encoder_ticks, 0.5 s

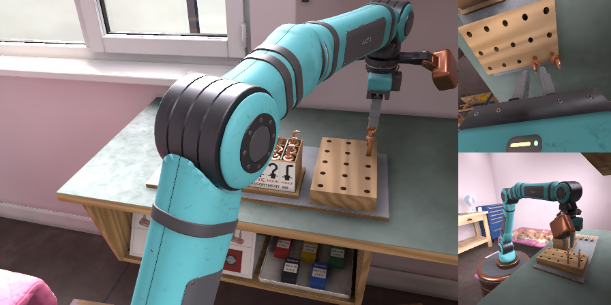R joints 26 24 71 0 85 70, 814 -361 154, 0 0 -100, 100 -9 0, 22. Base. Camera -90 -241 613, 82 21 -53, 21 -98 -6
2339,2319,2858,2049,3014,2841,22,0,0,2048

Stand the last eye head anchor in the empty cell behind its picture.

2339,2320,2889,2049,2982,2842,22,0,0,2048
